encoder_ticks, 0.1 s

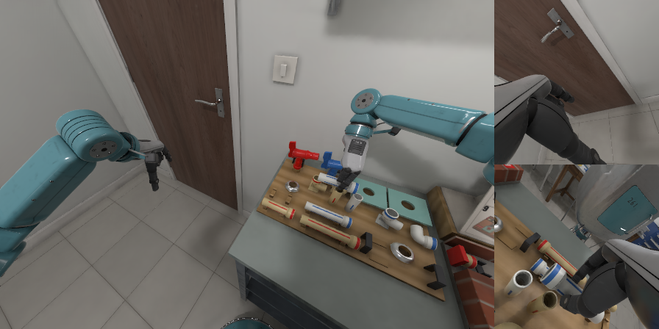R joints 102 40 -104 66 127 -104 -125, 481 -287 131, 1 0 -100, -87 49 -1, 12, tips 15 28 124, 15 64 126, 7 45 63. L joints 53 47 -33 122 44 -97 45, 502 252 156, 0 -1 -100, -100 0 0, 71, tips 15 12 123, 15 -105 124, 6 -43 75. Torso joints 299. Base. Head 0 43. Camera 154 0 509, 73 0 -68, 0 -100 0
3213,2504,870,2797,3497,867,631,12,15,28,124,15,64,126,7,45,63,2647,2584,1677,3440,2545,942,2564,71,15,12,123,15,-105,124,6,-43,75,299,0,0,2048,2047,2538

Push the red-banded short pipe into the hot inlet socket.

3213,2505,870,2797,3497,867,631,0,16,37,122,16,54,123,7,45,63,2658,2524,1629,3456,2510,923,2581,54,15,2,125,15,-89,125,6,-44,75,298,0,0,2048,2047,2538
